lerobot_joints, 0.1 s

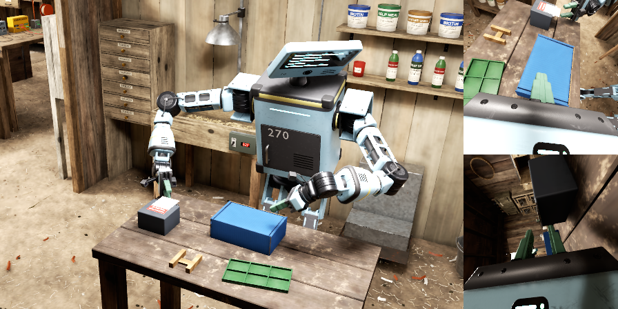R joints 92 73 -124 95 -117 -45 99, 501 -354 77, 76 64 -5, -1 -5 -100, 30. L joints 79 40 -60 88 -73 63 -51, 545 102 163, 6 -79 -61, -100 -8 0, 0. Torso joints 480. Base. Camera 1999 573 1032, -84 -37 -40, -42 91 4
{"right_j1.pos": 91.8, "right_j2.pos": 72.8, "right_j3.pos": -124.1, "right_j4.pos": 95.5, "right_j5.pos": -117.5, "right_j6.pos": -45.2, "right_j7.pos": 98.7, "right_grip.pos": 28, "left_j1.pos": 78.8, "left_j2.pos": 39.6, "left_j3.pos": -60.3, "left_j4.pos": 87.5, "left_j5.pos": -72.7, "left_j6.pos": 63.1, "left_j7.pos": -50.9, "left_grip.pos": 0, "t1.pos": 480.3, "forward.pos": 0.0, "left.pos": 0.0, "turn_left.pos": 0.0}

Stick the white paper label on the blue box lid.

{"right_j1.pos": 91.7, "right_j2.pos": 70.1, "right_j3.pos": -123.5, "right_j4.pos": 94.0, "right_j5.pos": -115.8, "right_j6.pos": -44.3, "right_j7.pos": 102.9, "right_grip.pos": 28, "left_j1.pos": 78.8, "left_j2.pos": 39.6, "left_j3.pos": -60.3, "left_j4.pos": 87.5, "left_j5.pos": -72.7, "left_j6.pos": 63.1, "left_j7.pos": -50.9, "left_grip.pos": 0, "t1.pos": 480.3, "forward.pos": 0.1, "left.pos": 0.0, "turn_left.pos": 0.0}
